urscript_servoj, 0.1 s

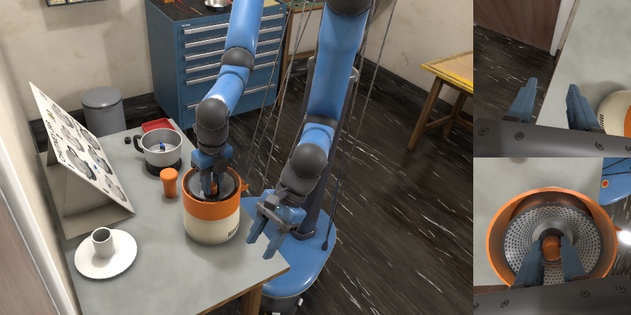R joints -52 39 62 0 -102 -48, 434 240 152, 0 0 -100, -98 -18 0, 27. L joints 45 -4 120 16 -88 152, 416 466 155, 51 13 -85, 24 -97 0, 44. Torso joints 741. Camera 743 915 860, -38 -67 -63, -89 46 4
servoj([-0.9105, 0.6870, 1.0865, -0.0019, -1.7730, -0.8453]) # right
rq_move(182) # right
servoj([0.7846, -0.0681, 2.0885, 0.2754, -1.5353, 2.6615]) # left
rq_move(136) # left
set_torso([0.741])

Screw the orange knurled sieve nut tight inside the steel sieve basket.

servoj([-0.9122, 0.6867, 1.0834, -0.0021, -1.7702, -0.3415]) # right
rq_move(207) # right
servoj([0.7855, -0.0675, 2.0879, 0.2761, -1.5356, 2.6609]) # left
